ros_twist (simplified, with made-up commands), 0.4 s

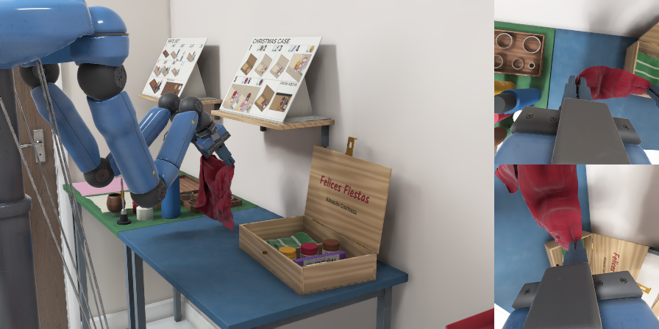R 581 -44 269, 58 -7 -81, 80 -10 59, 2. L 601 114 269, 58 -8 -81, -20 -98 -5, 8. Base. Camera -522 -1534 662, 61 77 -21, 78 -62 -1

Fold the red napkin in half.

right_twist: {linear: {x: -0.071, y: 0.013, z: -0.009}, angular: {x: 0.00, y: 0.00, z: 0.00}}
right_gripper: {position: 0.006}
left_twist: {linear: {x: -0.069, y: 0.021, z: -0.009}, angular: {x: 0.00, y: 0.00, z: 0.00}}
left_gripper: {position: 0.004}
cmd_vel: {linear: {x: 0.000, y: 0.000}, angular: {z: 0.000}}
